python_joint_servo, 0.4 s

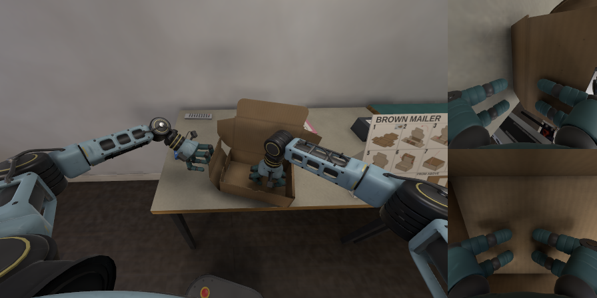R joints 75 18 -91 77 77 -81 -31, 507 -52 -4, 0 0 -100, 0 100 0, 25, tips 19 -21 109, 19 21 109, -19 21 109, -19 -21 109. L joints 58 61 -71 93 -54 61 -78, 480 166 74, 0 -79 -62, 0 -62 79, 38, tips 19 27 112, 19 -27 112, -19 -27 112, -19 27 112. Torso joints 632. Base. Camera 129 21 553, 67 18 -72, 25 -97 0
right.servo_j([1.306, 0.321, -1.588, 1.337, 1.345, -1.415, -0.533])
right.gripper.move(0.025)
right.move_thumb(0.019, -0.021, 0.109)
right.move_index(0.019, 0.021, 0.109)
right.move_middle(-0.019, 0.021, 0.109)
right.move_ring(-0.019, -0.021, 0.109)
left.servo_j([1.008, 1.073, -1.239, 1.617, -0.949, 1.065, -1.367])
left.gripper.move(0.038)
left.move_thumb(0.019, 0.027, 0.112)
left.move_index(0.019, -0.027, 0.112)
left.move_middle(-0.019, -0.027, 0.112)
left.move_ring(-0.019, 0.027, 0.112)
torso.move(0.632)
base.move(0.000, 0.000, 0.000)

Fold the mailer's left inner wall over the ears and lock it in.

right.servo_j([1.300, 0.317, -1.592, 1.327, 1.342, -1.406, -0.537])
right.gripper.move(0.030)
right.move_thumb(0.019, -0.022, 0.111)
right.move_index(0.019, 0.024, 0.112)
right.move_middle(-0.019, 0.023, 0.110)
right.move_ring(-0.019, -0.022, 0.110)
left.servo_j([1.056, 0.953, -1.282, 1.682, -1.080, 0.971, -1.173])
left.move_thumb(0.019, 0.026, 0.112)
left.move_index(0.019, -0.028, 0.112)
